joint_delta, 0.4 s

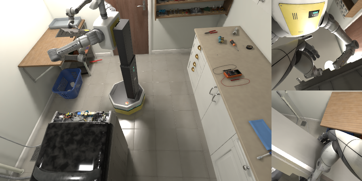R joints 95 59 -80 121 110 -52 77, 504 -4 1192, -63 39 -68, 78 33 -53, 104, tips 7 -22 128, 25 117 131, 7 115 133, -11 116 129. L joints 68 48 -114 113 -126 -96 92, 374 61 1195, 55 -51 67, 83 23 -50, 38, tips 14 -24 134, 25 -77 135, 7 -78 136, -11 -43 71. Torso joints 819. Base. Camera -713 1248 2017, 25 -58 -78, -95 -30 -9

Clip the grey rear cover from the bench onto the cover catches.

R492551533452572439402500t493540506i498471505m499485501r500491502 L453595493525518471584499t500500500i501500500m500500499r500500500 T501 B500500500
